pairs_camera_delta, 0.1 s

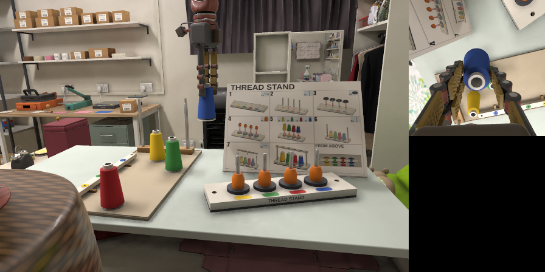R 5 -141 858, 2 97 25, -42 24 -88, 41. Base. Camera 1142, -3 -97 -25

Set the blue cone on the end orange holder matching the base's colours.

position x=+47 y=+7 z=-26 rotation rx=-0.3 ry=-5.7 rz=-1.9 grip=-5
